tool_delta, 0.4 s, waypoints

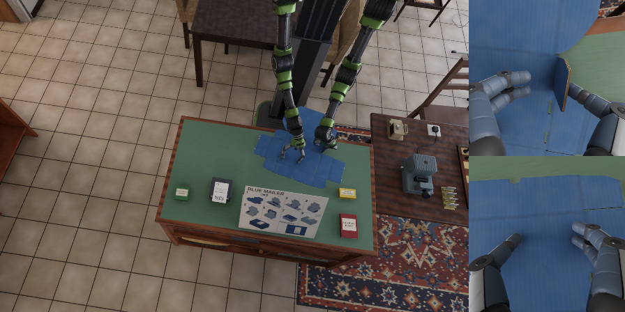R 433 1774 825, -26 81 -52, -93 -7 35, 76, tips 0 -47 146, 12 46 147, -12 46 146. L 631 1747 907, 0 96 29, 94 10 -33, 43, tips 0 31 129, 12 -29 131, -12 -29 131. Base. Camera 1797, 5 90 43, 100 -5 0

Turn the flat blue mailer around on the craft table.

R488501511500498499502t500492500i500500500m500486502 L499507501497501500492t500500501i500509500m500509500
